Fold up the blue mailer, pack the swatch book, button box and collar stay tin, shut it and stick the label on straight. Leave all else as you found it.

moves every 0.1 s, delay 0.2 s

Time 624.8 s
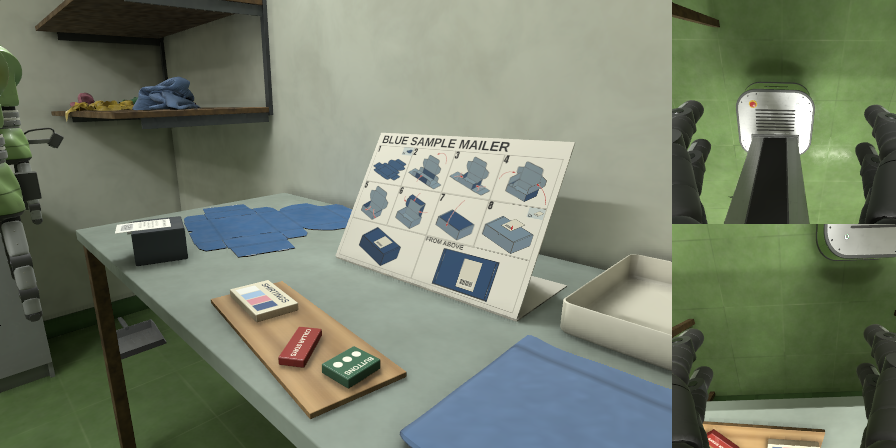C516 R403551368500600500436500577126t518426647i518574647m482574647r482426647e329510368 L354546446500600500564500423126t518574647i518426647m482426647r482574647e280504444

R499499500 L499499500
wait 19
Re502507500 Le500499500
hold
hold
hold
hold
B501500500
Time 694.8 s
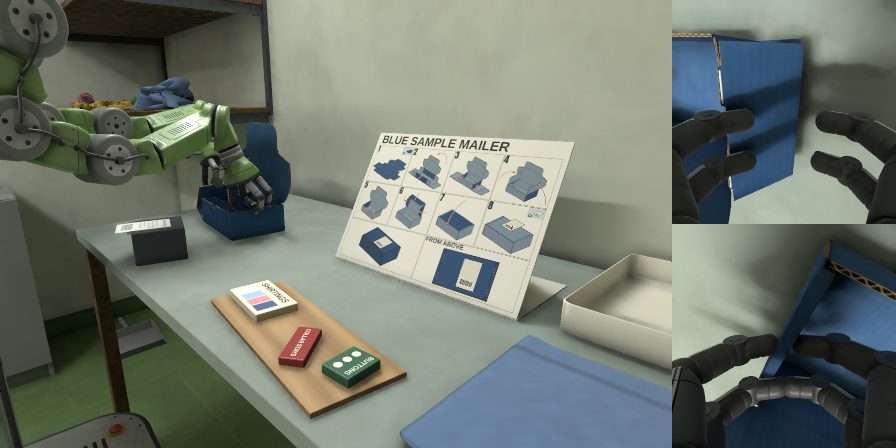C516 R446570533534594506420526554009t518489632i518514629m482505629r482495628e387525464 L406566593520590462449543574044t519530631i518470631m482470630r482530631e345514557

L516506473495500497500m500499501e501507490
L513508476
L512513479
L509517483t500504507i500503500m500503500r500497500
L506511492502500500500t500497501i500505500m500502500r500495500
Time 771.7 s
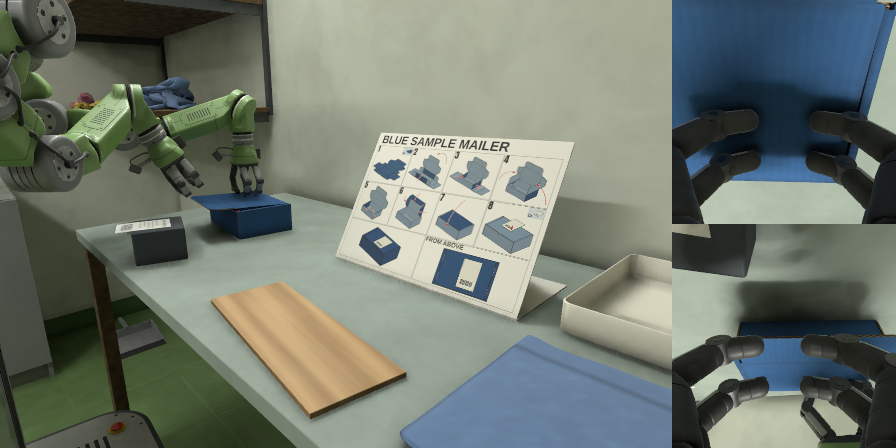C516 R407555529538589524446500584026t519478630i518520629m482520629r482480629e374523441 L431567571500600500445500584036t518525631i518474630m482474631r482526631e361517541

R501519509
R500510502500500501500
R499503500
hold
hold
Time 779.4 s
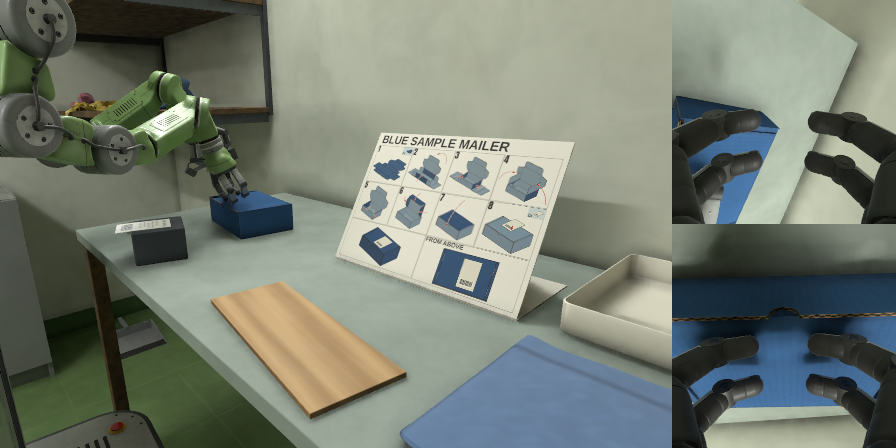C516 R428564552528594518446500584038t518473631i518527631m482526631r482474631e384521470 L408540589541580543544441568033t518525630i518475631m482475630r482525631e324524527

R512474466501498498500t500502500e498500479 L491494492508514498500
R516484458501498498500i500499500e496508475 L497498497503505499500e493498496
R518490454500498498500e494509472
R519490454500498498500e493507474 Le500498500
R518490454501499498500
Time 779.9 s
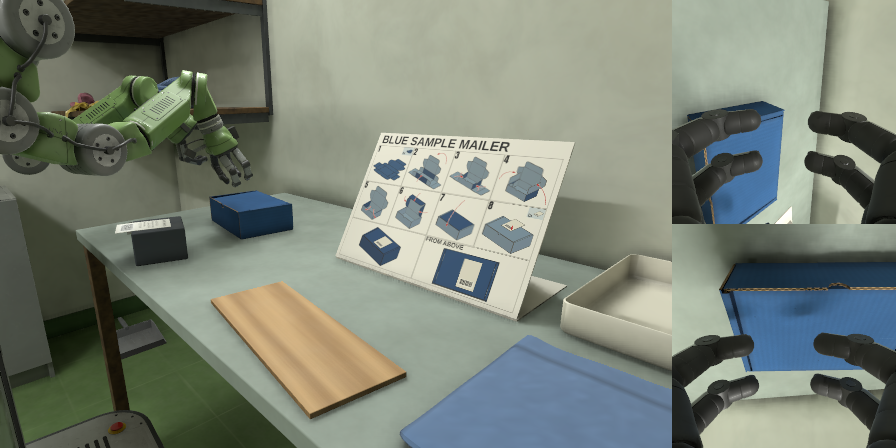C516 R435550537530593522443499582042t519471631i518530631m482529631r482471631e383520461 L404537584555572542557430543033t518525630i518475631m482475630r482525631e312527520

R517490454501499498500 L499499499
R516490454500498498500
R516490456500498498500
R514492463500499498500
R511494472
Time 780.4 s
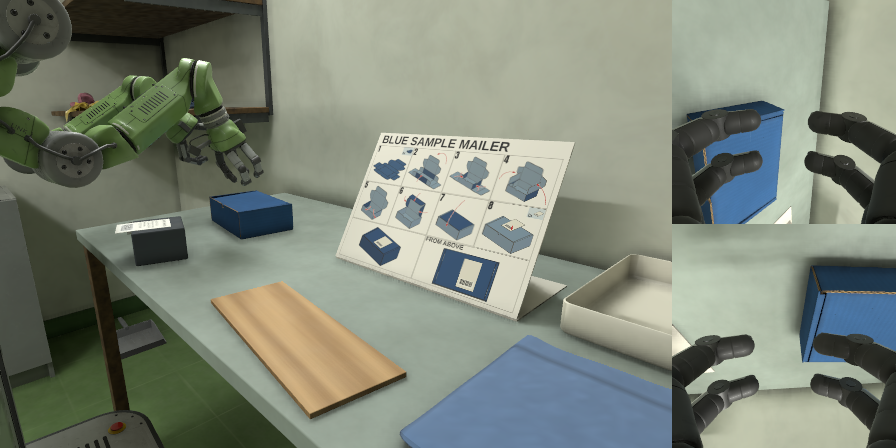C516 R445545513532591525440499580042t519471631i518529631m482529631r482471631e378523448 L404537584555572542557430544033t518525630i518475631m482475630r482525631e312526520

R505497484500500499500
hold
hold
hold
hold
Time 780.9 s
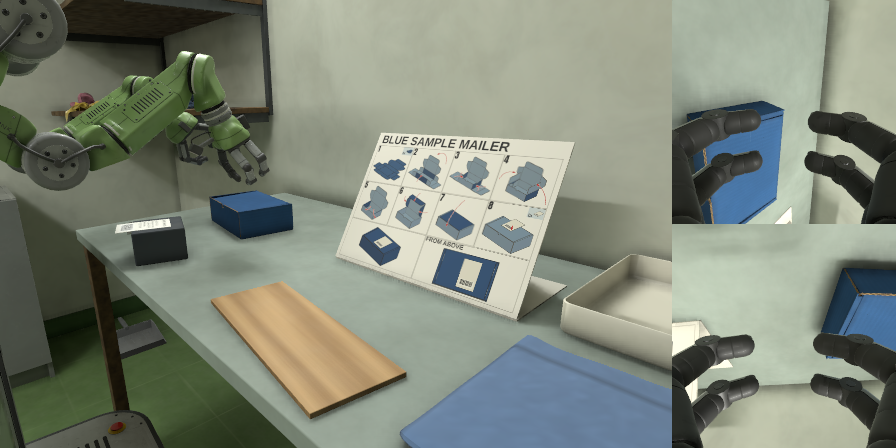C516 R450543503534590526439500579042t519471631i518529631m482529631r482471631e375523444 L404537584555572542557430544033t518525630i518475631m482475630r482525631e312526520

B499500500
B492499500
B479498500
B465496501
B454495501
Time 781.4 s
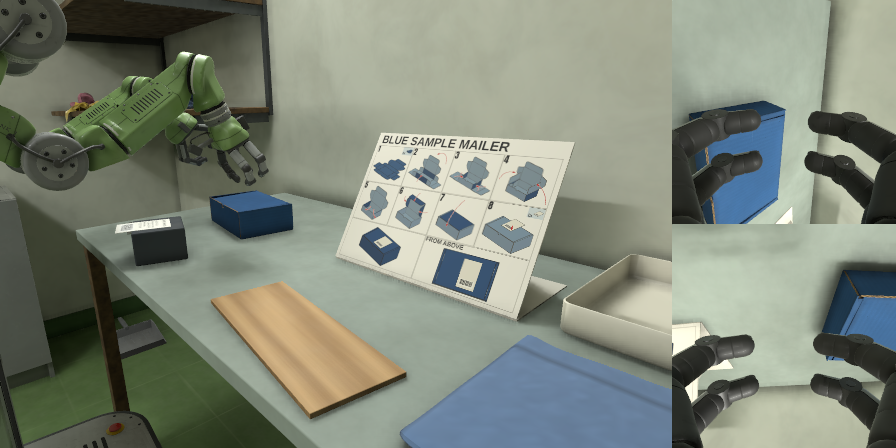C516 R449543502534591526439500580042t519471631i518529631m482529631r482471631e375523443 L403538584555572542557431544033t518525630i518475631m482475630r482525631e311526519

B446494501
B442494501
B443494502
R503501502 B449495502
B458496501
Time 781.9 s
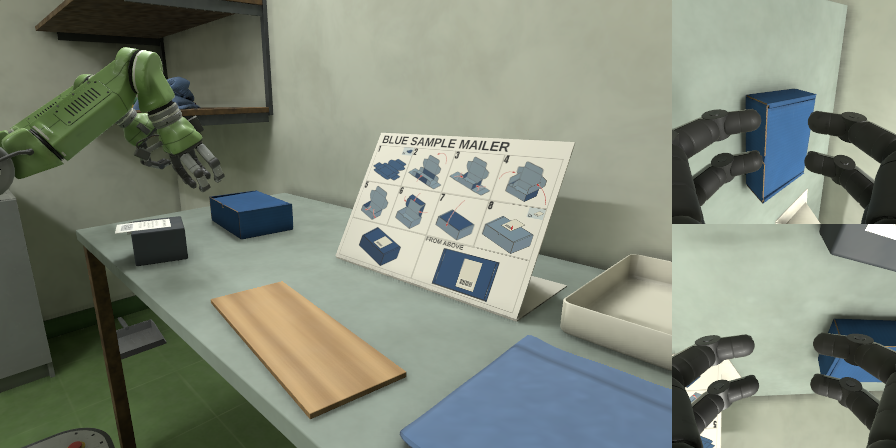C516 R427542482534590526439500579042t519471631i518529631m482529631r482471631e356523426 L381537563555571543557430544033t518525630i518475631m482475630r482525631e292526501

B470497500
B485498500
hold
hold
hold
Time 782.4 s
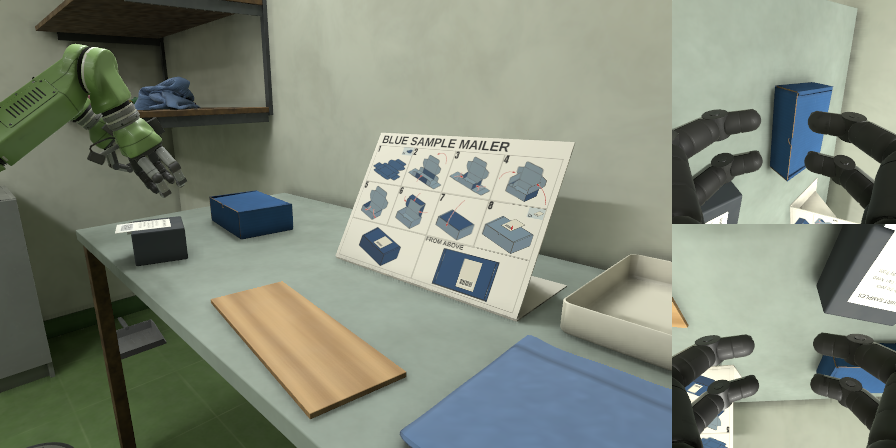C516 R414542471534590527439500579042t519471631i518529631m482529631r482471631e342523412 L368536552555571543556430544033t518525630i518475631m482475630r482525631e278526487

hold
hold
hold
hold
hold
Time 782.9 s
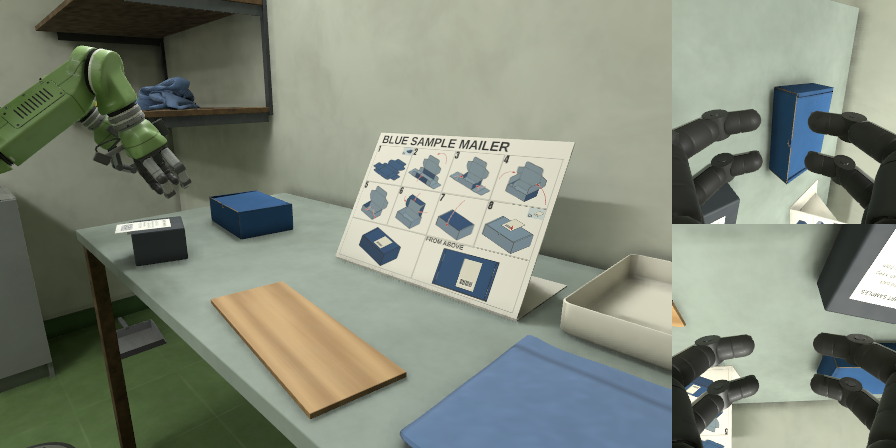C516 R416543472534590526439500579042t519471631i518529631m482529631r482471631e342523412 L369537553555572543557430544033t518525630i518475631m482475630r482525631e278526488

hold
L500501498
Re500499500 L498503486500502500500e494507497
L497507472500503500500
L497511460500504500500
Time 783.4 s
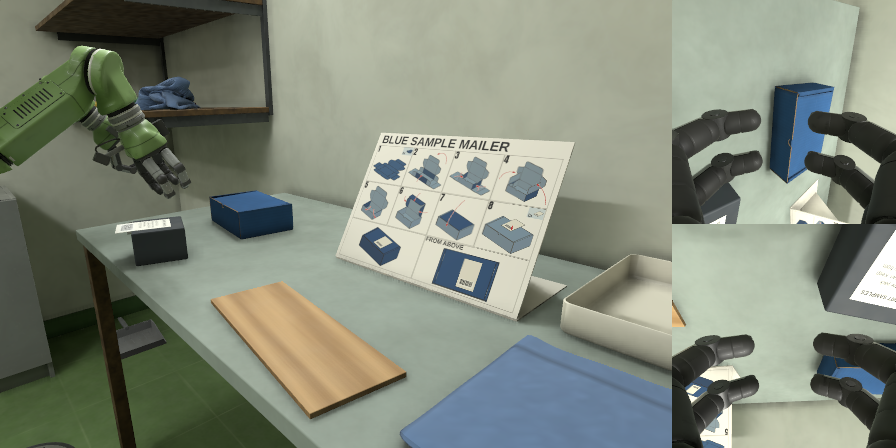C516 R416543472534590526439500579042t519471631i518529631m482529631r482471631e342523412 L370538552555572543557430544033t518525630i518475631m482475630r482525631e277526487

L497512453500505500500
L497514451500506500500
L497515451499506500500
L497514451499506500500
L497514450499506500500
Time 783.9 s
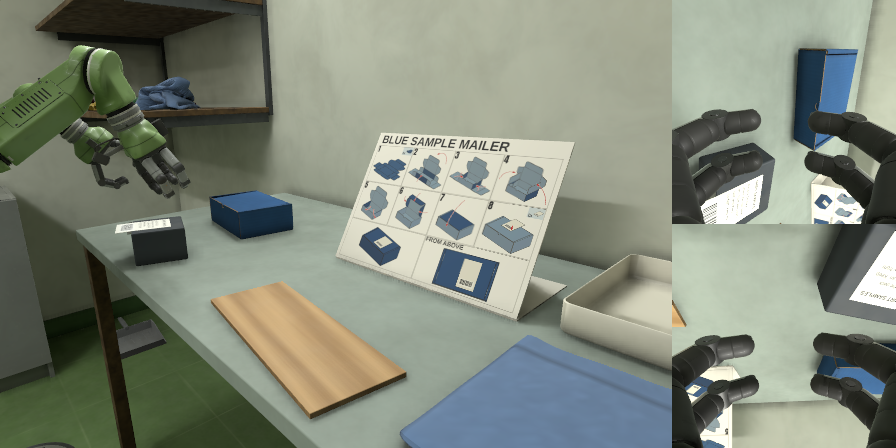C516 R416543472534590526439500579042t519471631i518529631m482529631r482471631e342523412 L369544528559572538560430538033t518525630i518475631m482475630r482525631e266529484

L496515451500506500500
L497515451500506500500
L497514451499506500500
L497514453499506500500
L498512460499505500500
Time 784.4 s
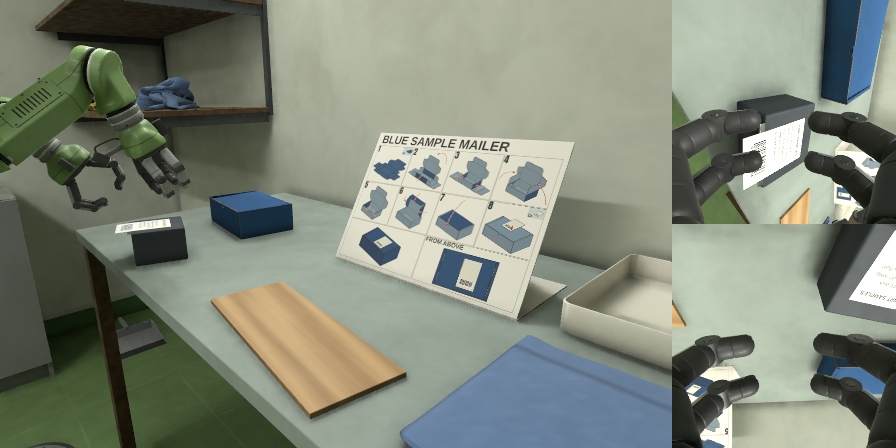C516 R416543472534590526439500579042t519471631i518529631m482529631r482471631e342523412 L369552501562571532564430532033t518525630i518475631m482475630r482525631e257530491

L499509469499504500500
L499504483
hold
hold
L499500500
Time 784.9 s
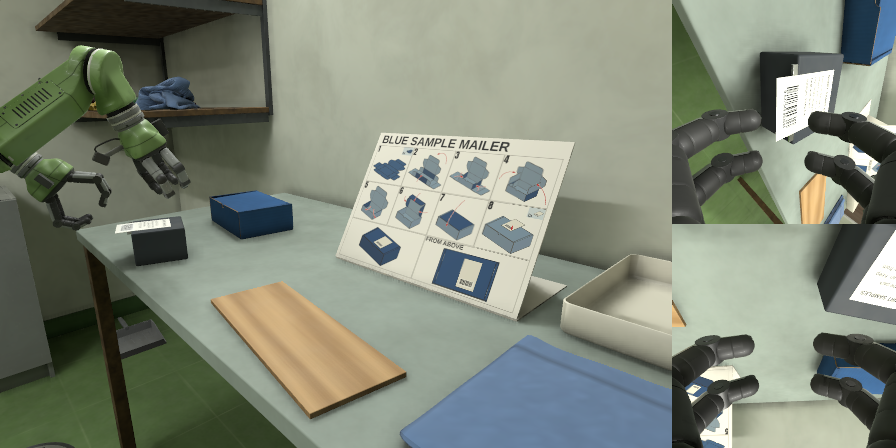C516 R416543472534590526439500579042t519471631i518529631m482529631r482471631e342523412 L369557485564571527566430528033t518525630i518475631m482475630r482525631e260532498

L501502500
Re500499500 L507510502e505509496
L513519504500499501500
L517523505
L518522505
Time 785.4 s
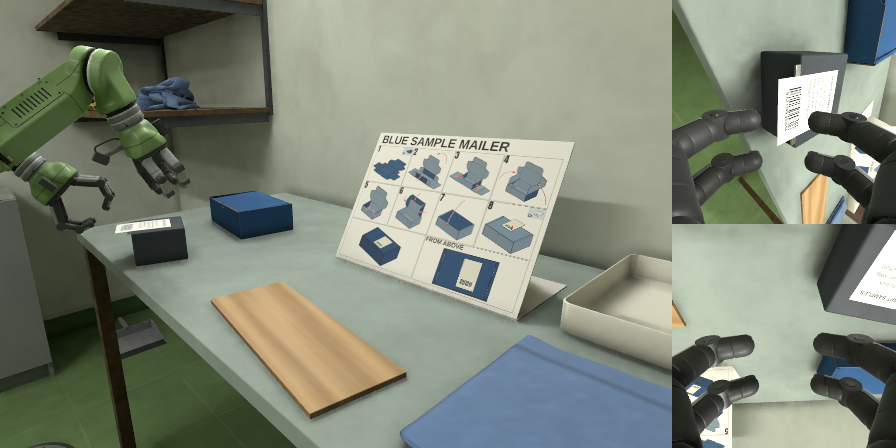C516 R416543472534590526439500579042t519471631i518529631m482529631r482471631e342522412 L371560486564572527566430528033t518525630i518475631m482475630r482525631e261533497

L518514506500500499500
L517505507
L516500506
L514499505t500497501i500503500m500502501r500497500
L508498503t500498500i500503499m500502500r500497499
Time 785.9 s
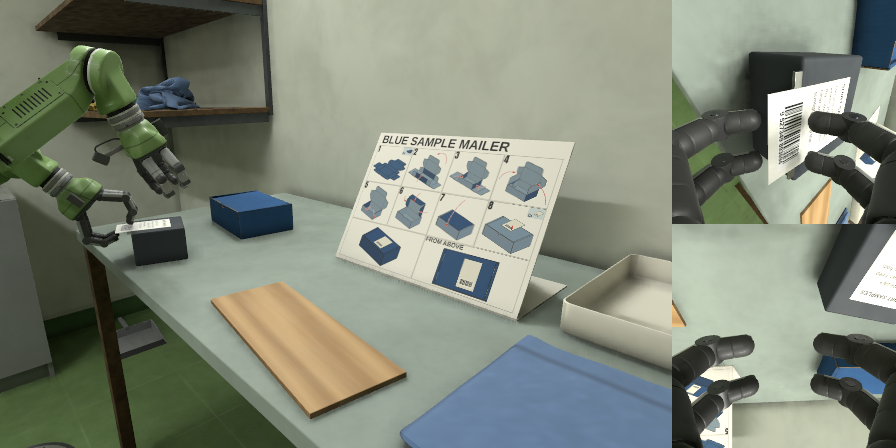C516 R416543472534590526439500579042t519471631i518529631m482529631r482471631e342522412 L381568490564572528566431529033t518525630i518475631m482475630r482525631e267538493

L501497501t500494498i500509497m500508497r500491497
L497497499t500496500i500504500m500504500r500496500
L496496498i500504501m500504501r500496501
L496496499t500499501i500503502m500503502r500497502
L497497499t500496501i500504501m500504501r500496501
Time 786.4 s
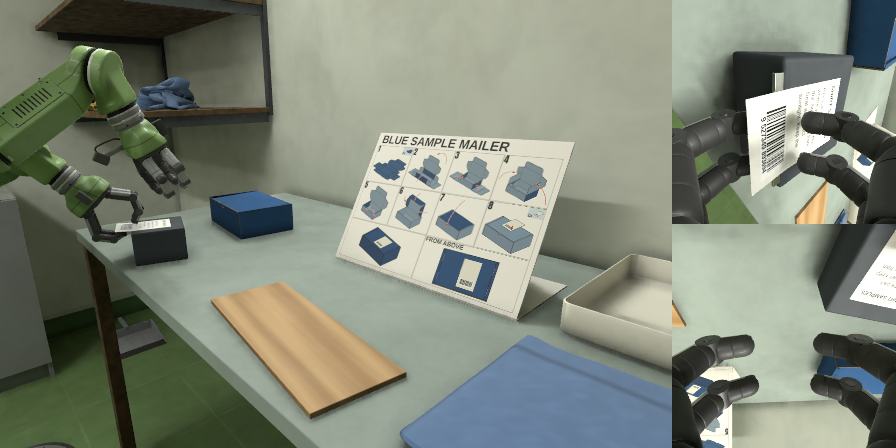C516 R416543472534590526439500579042t519471631i518529631m482529631r482471631e342522412 L383567491564572528566430529021t518519630i518482629m482481629r482519630e270538491

L498498499t500497500i500505500m500505500r500495500
L498498499t500496500i500505500m500505500r500495500
L497499499t500496500i500505500m500505500r500495500
L497500498i500505500m500505500r500495500
L497500499t500496500i500505500m500505500r500495500
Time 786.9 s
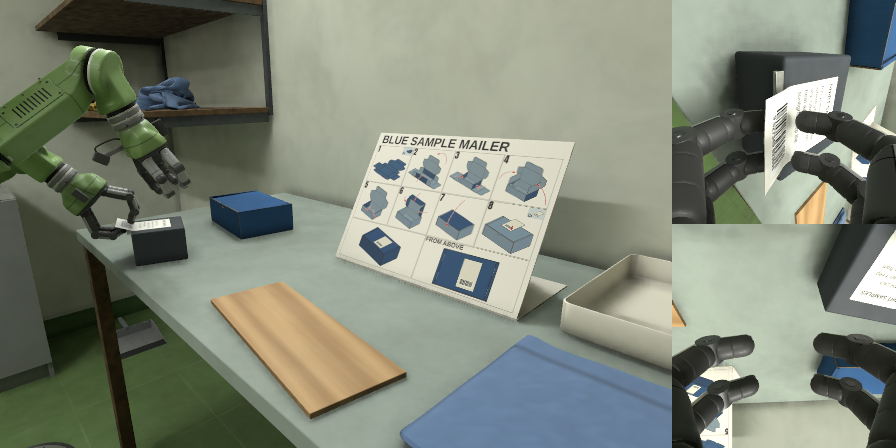C516 R416543472534590526439500579042t519471631i518529631m482529631r482471631e342522412 L382565490564572528566430529012t518515631i518487631m482486631r482513631e269538492

L497500499t500496500i500505500m500505500r500495500
Lt500496500i500505500m500505500r500495500
Lt500496500m500505500r500496500
Lt500495499i500501499m500501499r500499499
Lt500497497i500507496m500506496r500493495
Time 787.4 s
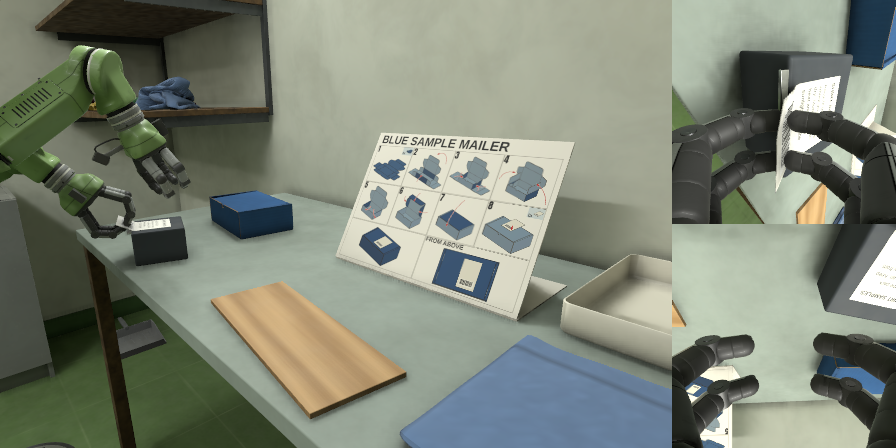C516 R416543472534590526439500579042t519471631i518529631m482529631r482471631e342522412 L381566490564572528566430529000t518509631i518493631m482492631r482508632e268538492

Lt500492493i500515489m500514490r500484489
Lt500487489i500522483m500522483r500477483
L498499500t500486489r500476482
L494489498m500519486
L491476497i500519485
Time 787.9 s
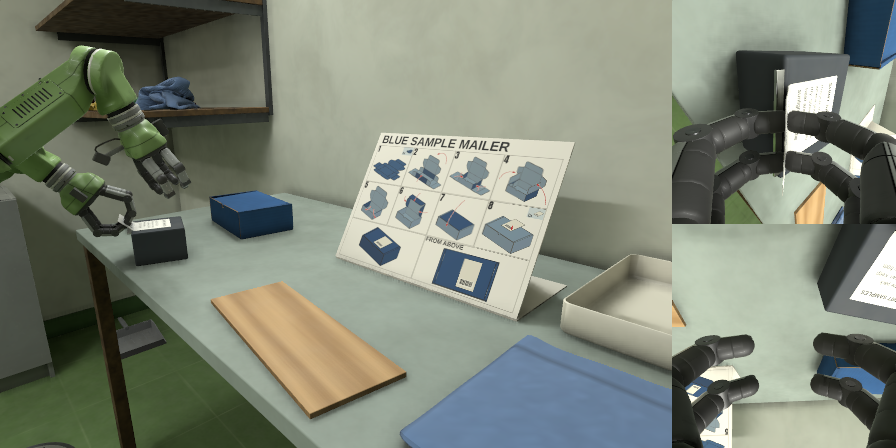C516 R416543472534590526439500579042t519471631i518529631m482529631r482471631e342522412 L382565490564571528565430529000t518508630i518496630m482496630r482508631e269537492

L490463497
L492456498
L497454503500499500500
L502457511500498500500
L507472526500496501500
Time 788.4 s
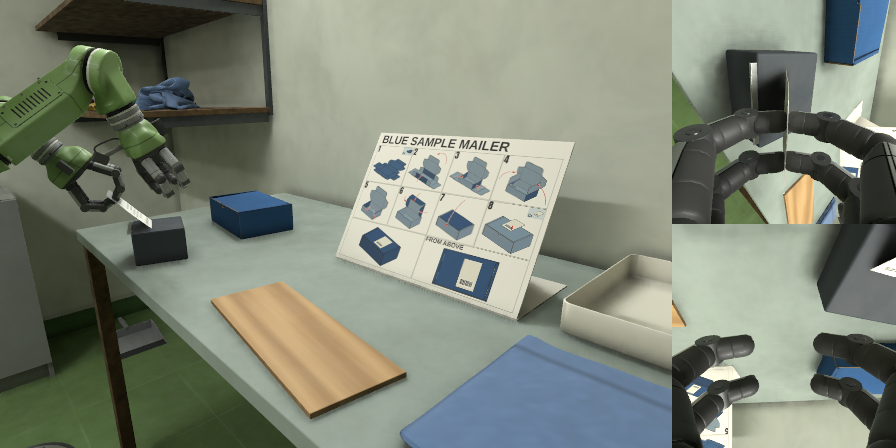C516 R416543472534590526439500579042t519471631i518529631m482529631r482471631e342522412 L378548489564572528565430529000t518507630i518496630m482495630r482507631e269534492

L511486538500494501500
L513493544501493500500
L513494545501493499500
L513495545501493499500
L512495545500493500500
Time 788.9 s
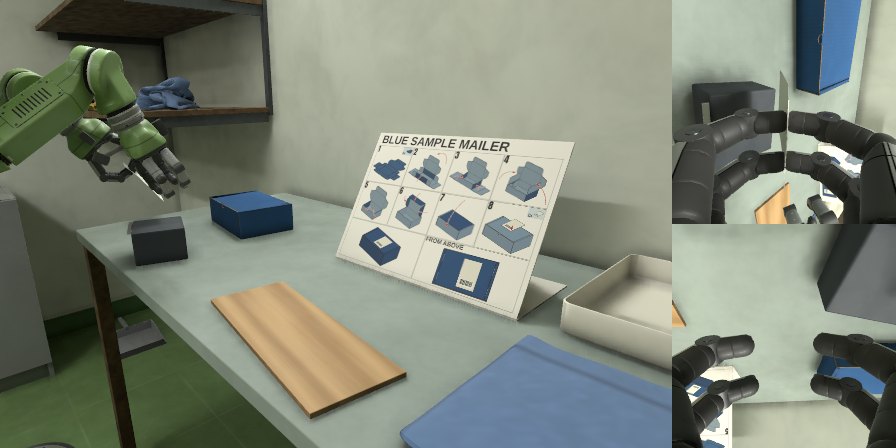C516 R416543472534590526439500579042t519471631i518529631m482529631r482471631e342522412 L382538507561572533563431535000t518507630i518496630m482495630r482507631e277531489

L512495545500492500500
L512495543501493499500
L510496535501494499500
L507497527
L503498514501498500500
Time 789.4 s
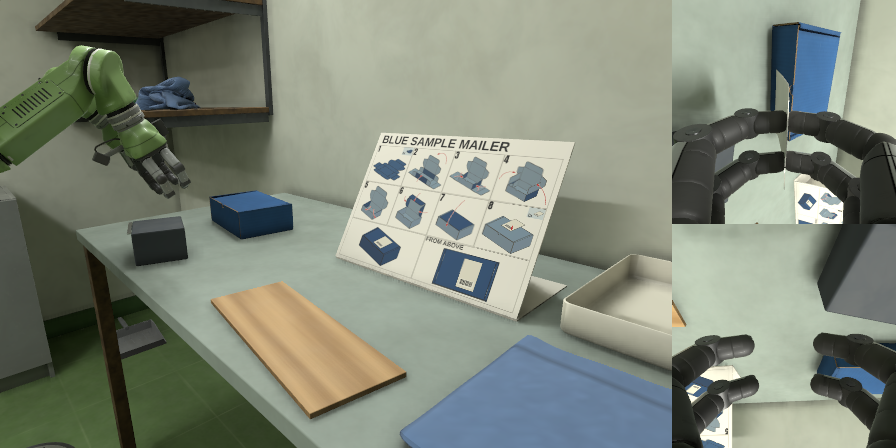C516 R416543472534590526439500579042t519471631i518529631m482529631r482471631e342522412 L388536531556572540558431543000t518507630i518496630m482495630r482507631e288530491

L500498504
hold
hold
Re501500500 Le499498500
R499496500e501497500 L500496500e499495500
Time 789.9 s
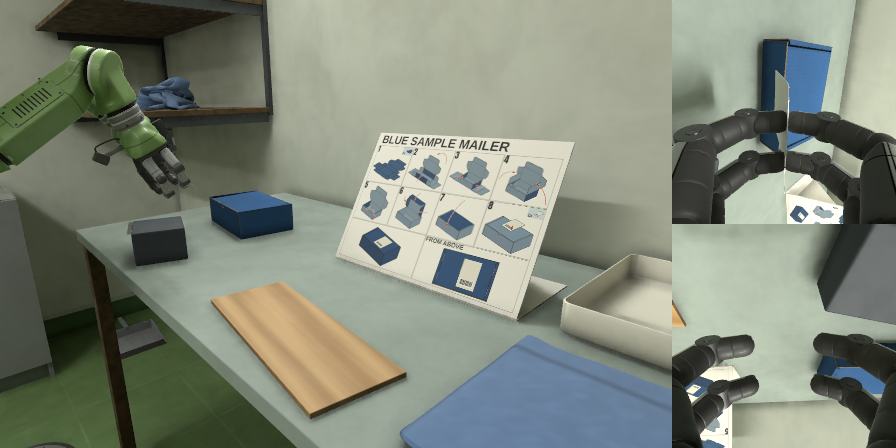C516 R416543472534590526439500579042t519471631i518529631m482529631r482471631e342522412 L389535537555572542557431544000t518507630i518496630m482495630r482507631e292530492

R499492500e500493500 L499492500e499492499
R499491500e500492500 L499492499e499492500
hold
R499498499e500499500 L499499500e499499500
Le499500500
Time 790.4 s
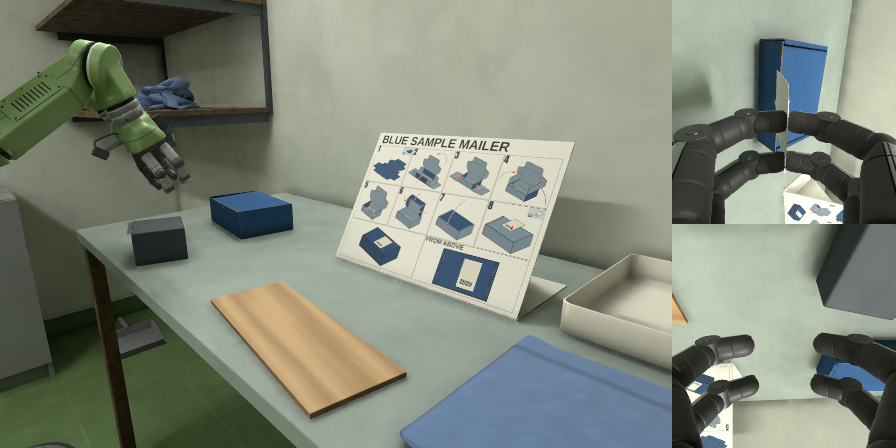C516 R416540472534590526439500579042t519471631i518529631m482529631r482471631e342520412 L390532537555572542557431544000t518507630i518496630m482495630r482507631e291527492

hold
Li500519486m500519486r500477481
B501500500
B507500500
B519501500
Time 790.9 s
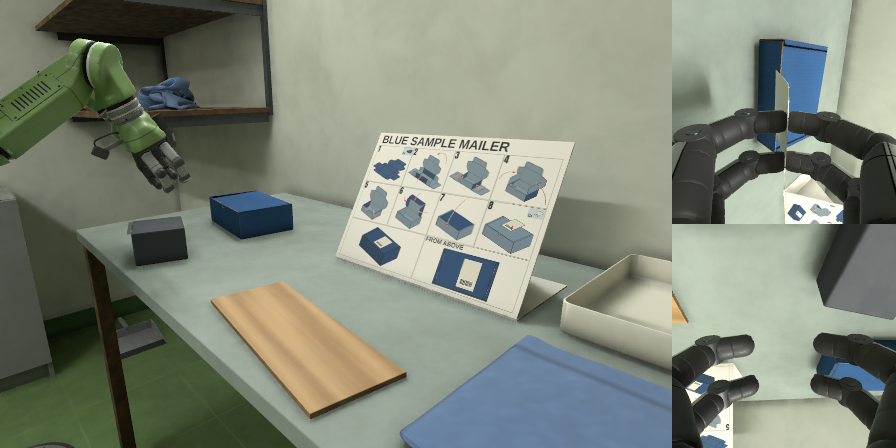C516 R416540472534590526439500579042t519471631i518529631m482529631r482471631e342520412 L390532537555572542557431544000t518507630i518496630m482495630r482507631e291526492

B532502500
B542502501
B548502501
B551503501
L499499499 B549503501
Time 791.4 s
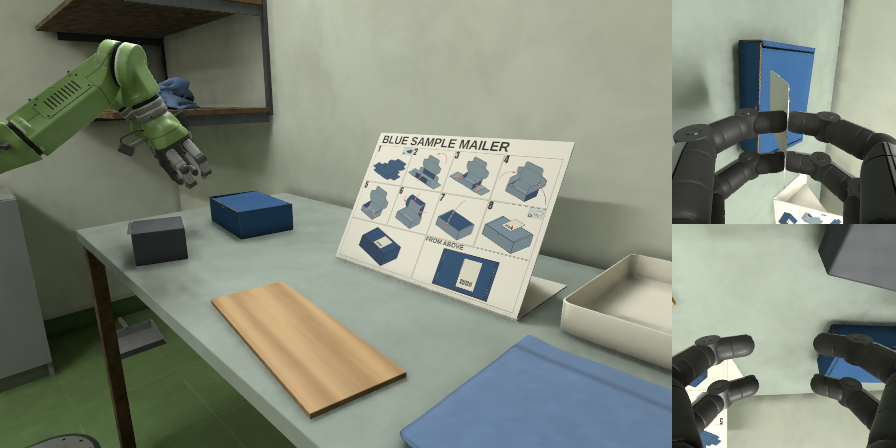C516 R427540481534590526439500579042t519471631i518529631m482529631r482471631e352520421 L401532547555572543557430544000t518507630i518496630m482495630r482507631e301526500

B545502500
B537501500
B526501500
B513501501
hold
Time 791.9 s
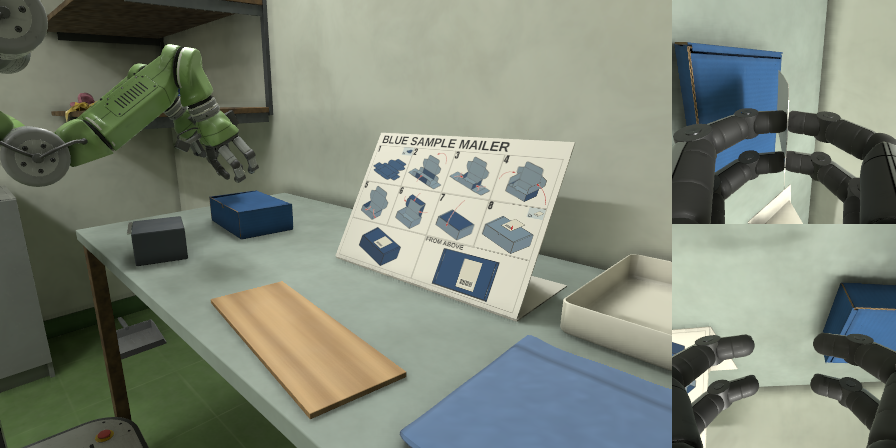C516 R446540498533591526439500579042t519471631i518529631m482529631r482471631e371520437 L419532563555572543557431544000t518507630i518496630m482495630r482507631e320526517

hold
hold
hold
hold
hold
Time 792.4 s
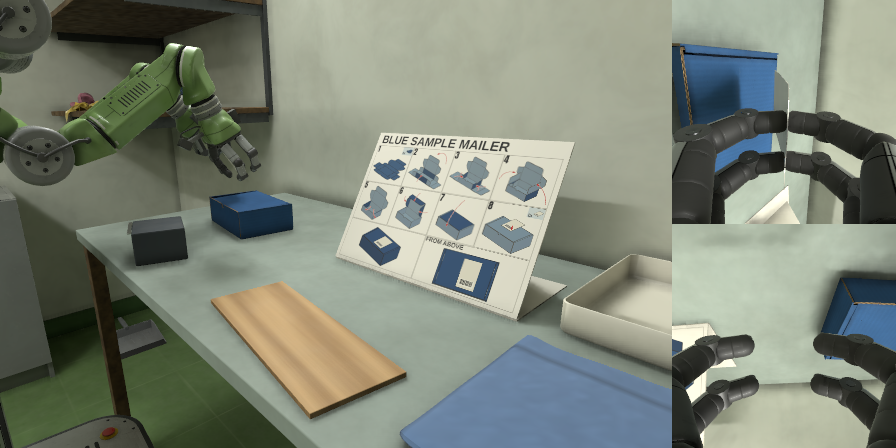C516 R446540498534590527438500579042t519471631i518529631m482529631r482471631e373520439 L419532564555572543557430544000t518507630i518496630m482495630r482507631e322526519

hold
hold
hold
R500500501500500501500 L500500498
R506502510497501504500e516497513 L510504494500501500500
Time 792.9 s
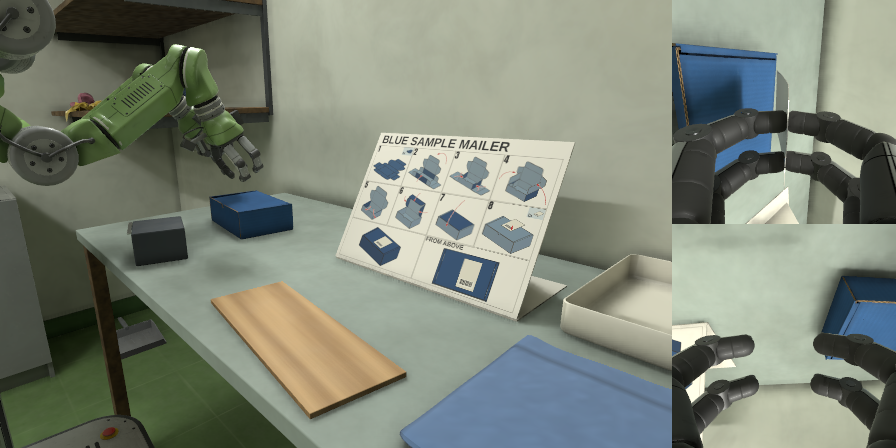C516 R447540499534590526438500579042t519471631i518529631m482529631r482471631e373520439 L420532564555572543557431544000t518507630i518496630m482495630r482507631e322526519

R512504519494501509500e531494526 L521508489500502500500
R518506528491501513500e544487536 L531510484499503499500i500518487m500519487r500476480
R522507533490502515500 L536514481499504499500
R522506534490502515500 L531516482499503499500
R520506532490502515500 L522518485499503499500
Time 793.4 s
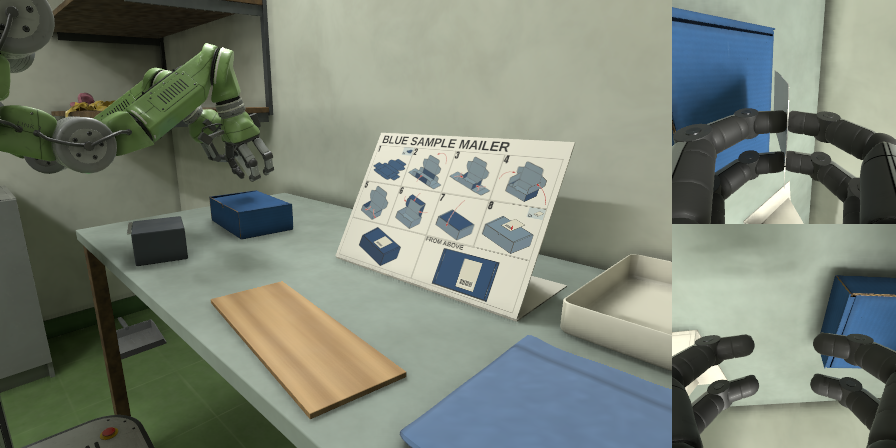C516 R452543509520597516440499580042t519471631i518529631m482529631r482471631e385517450 L431536559556572541558431543000t518507630i518496630m482495630r482507631e327526519

R518505530491502514500 L511519489
R517505529492502513500 L501520494
R516505527492502512500 L495520497
R515505524493502511500e538479535 L493517497e495504500
R514505523494502509500 L492513496
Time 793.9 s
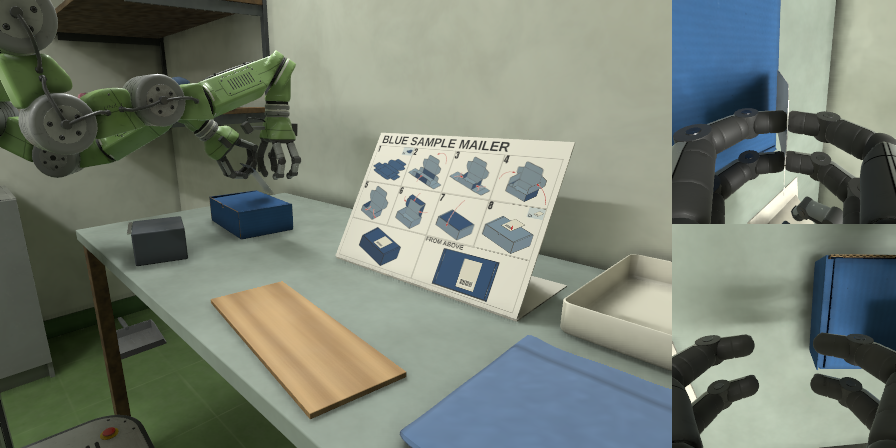C516 R462547525492600495443500582042t519471631i518529631m482529631r482471631e409498474 L439547554558572538559431541000t518507630i518496630m482495630r482507631e332529519

R508506522496501507500 L491513495
R492507525499500504500e509498522 L491514494e494502499
R478509527 L490516494
R472510529 L490515495
R471511530 L491514496
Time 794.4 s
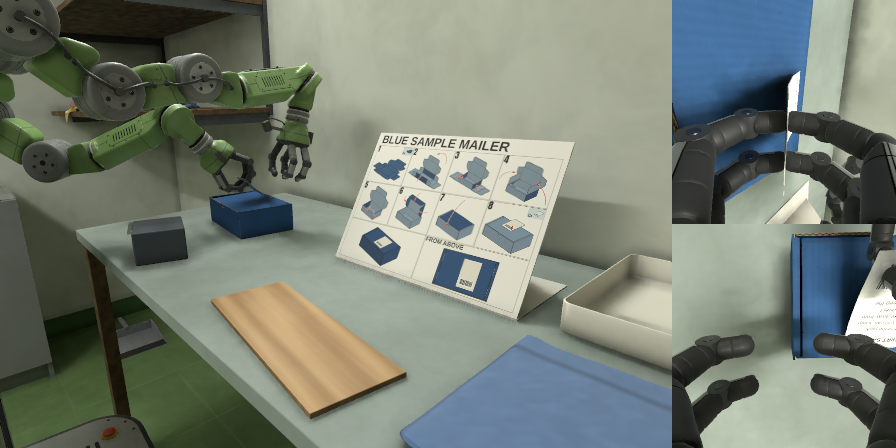C516 R463550539477596485445500583042t519471631i518529631m482529631r482471631e424488491 L436556551558572538559431541000t518507630i518496630m482495630r482507631e326531518

R471513530 L494512497
R473514527 L495511497
R476513521
R481511514e491509508 L499501498e500499500
R489506506e495507504
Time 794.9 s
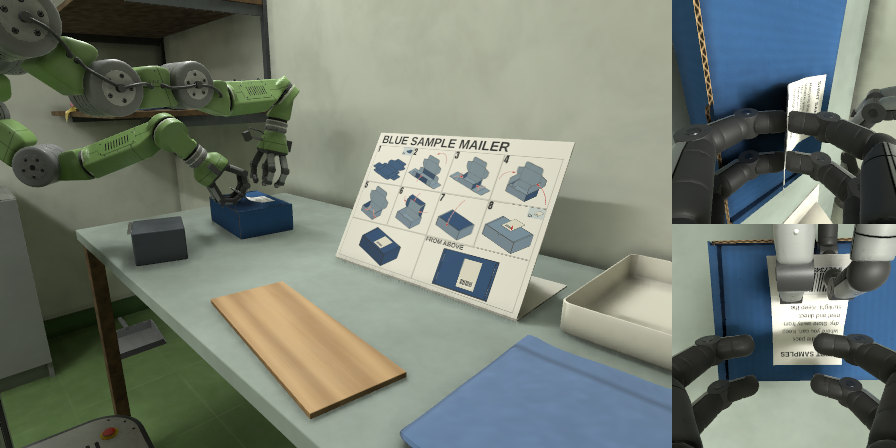C516 R448557554478596486445500583042t519471631i518529631m482529631r482471631e417491500 L432563549558572538559431541000t518507630i518496630m482495630r482507631e321534517

hold
hold
hold
hold
R496509498
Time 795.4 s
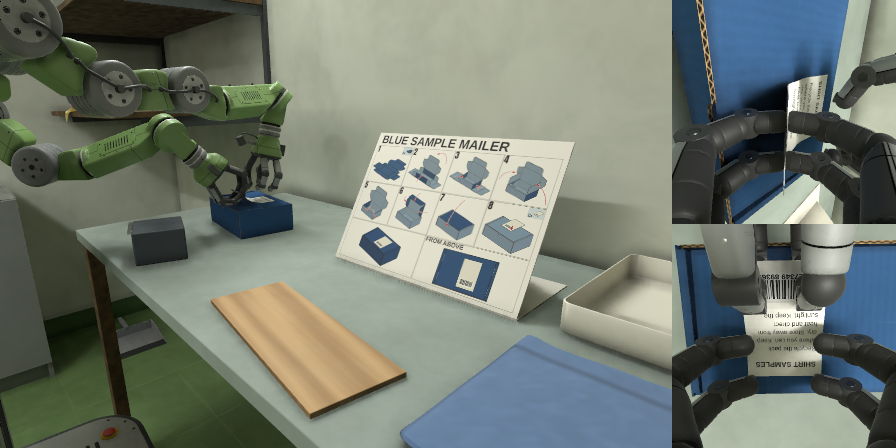C516 R444559557478597486445500583042t519471631i518529631m482529631r482471631e414493501 L432563549558572538559431541000t518507630i518496630m482495630r482507631e321533517

R493517496e499505499 Le502504500
R494518496
R497513498
R499507499
R499504498
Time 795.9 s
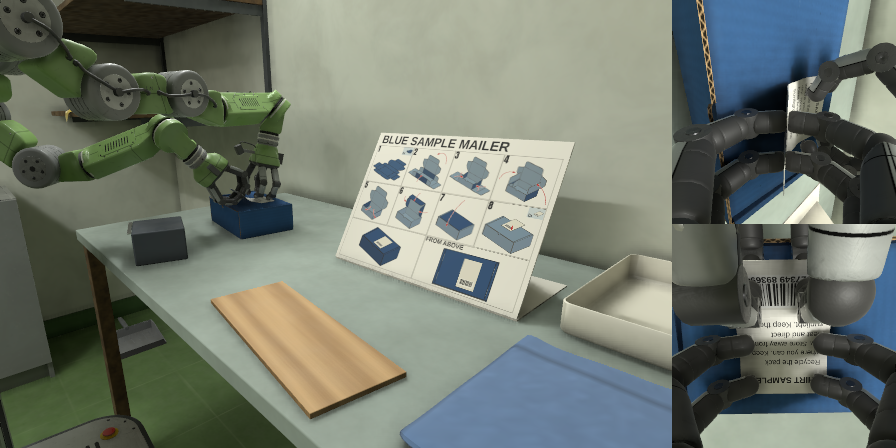C516 R442566556478597486445499583042t519471631i518529631m482529631r482471631e413495501 L432563549558572538559431541000t518507630i518496630m482495630r482507631e321535517

R499503498499500500500
Rm500501501
Rr500499501
Lt500489492i500514491m500515490r500481485
L500498501t500496497i500505497m500506497r500493495
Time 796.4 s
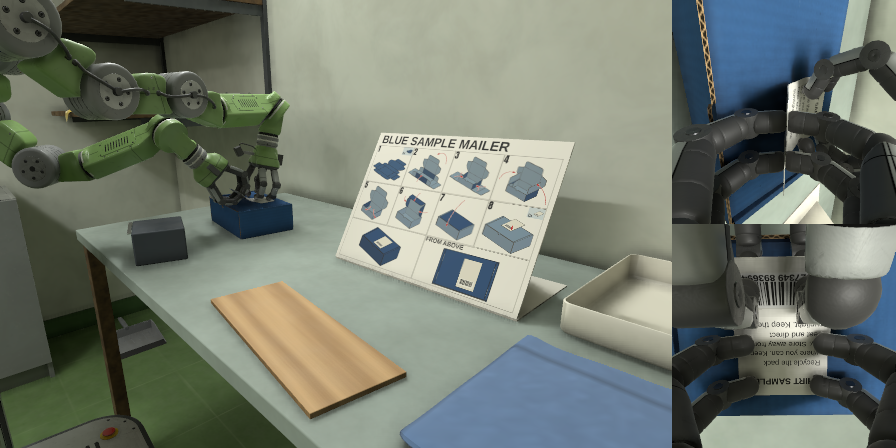C516 R442566556479597486445500583042t519471631i518529631m482528630r482471630e413496501 L432563549558572538559431541000t518507630i518496630m482495630r482507631e321534517

Rm500502502r500499502 L501497501500499500500t500501500i500499500m500500501r500501500
L502497502t500502500m500499500
L502497502t500502500i500498500m500498500r500502500
Rm500502502 Lt500502500i500498500m500497500r500502500
Rr500498502 L499500500t500506500i500492500m500492500r500506500
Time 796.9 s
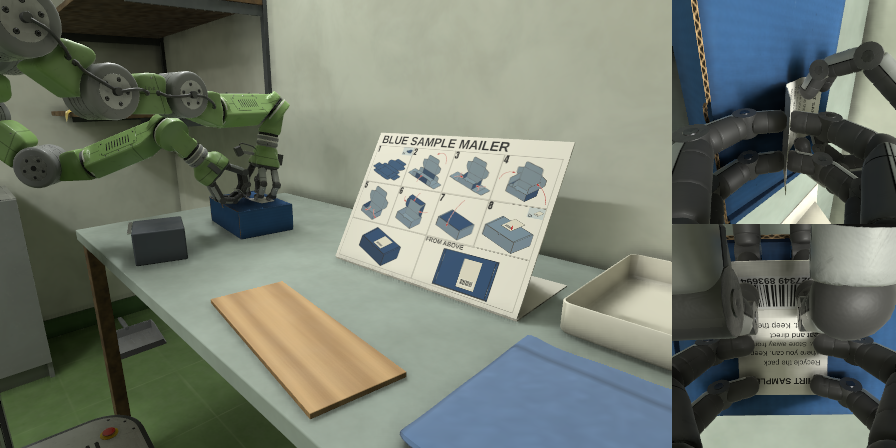C516 R442566556479597486445500583042t519471631i518529631m482528630r482472630e413496501 L433561550558572538559431542000t518509631i518495630m482494630r482508631e322534517

L498500499t500507500i500490500m500488500r500507500
L498500499t500505500m500488500
Rm500503502 L498499499m500491500
Rr500498502 L497499498
L497499497
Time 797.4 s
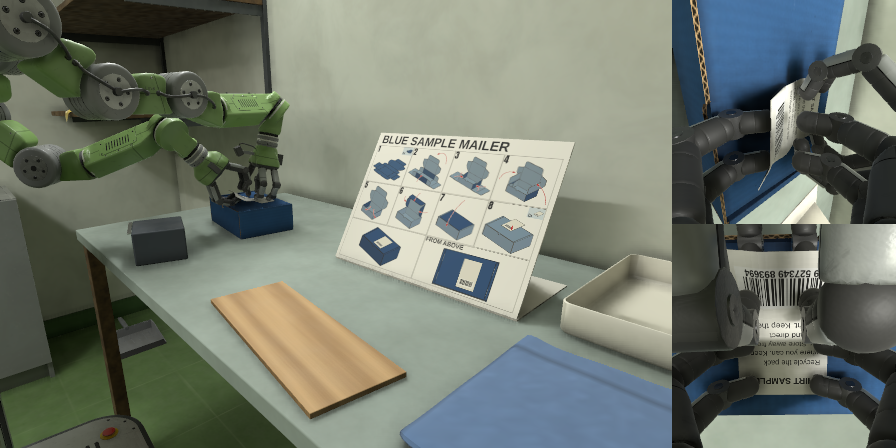C516 R442566556479597486445500583042t519471631i518529631m482528630r482471630e413496501 L432561550558572539559431542015t518516630i518485630m482482631r482515631e322534517

Rr500498502 L497499496m500499498
R498504497 L497499496m500500498
L496499496m500501498
Rm500504502
L497499496m500501498
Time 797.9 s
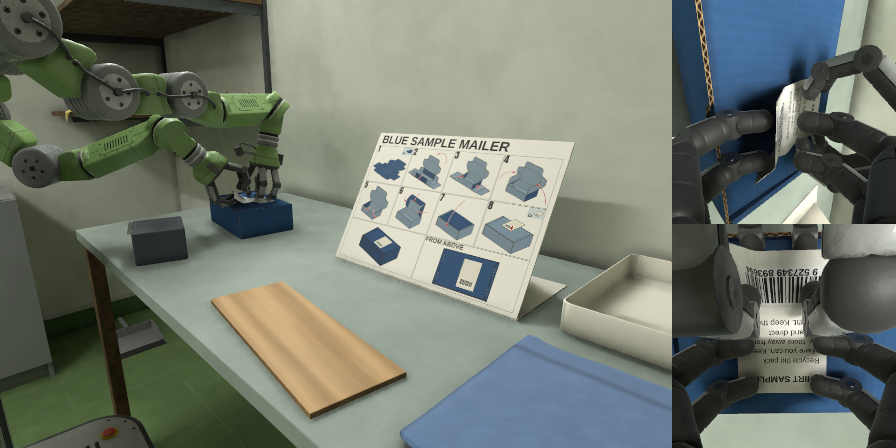C516 R442566557480597486445500583042t519471631i518529631m482529630r482471630e413496501 L432561550558572539558430542017t518516631i518484630m482481631r482516631e321534517

L497499496
Rr500497503 Lm500501498
Rm500504503
L498499497m500501499
Lm500501499
